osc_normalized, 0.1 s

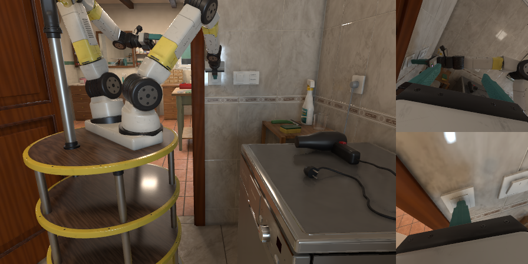R 762 68 1112, 67 54 -52, 63 -78 1, 0. L 439 115 1299, 61 -79 -7, -73 -60 32, 110. Camera -410 -929 1193, 69 67 -28, 70 -72 -1

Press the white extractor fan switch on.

[-0.030, -0.035, -0.001, 0.000, 0.000, 0.000, 1.00, 0.002, 0.002, -0.001, 0.000, 0.000, 0.000, -1.00]
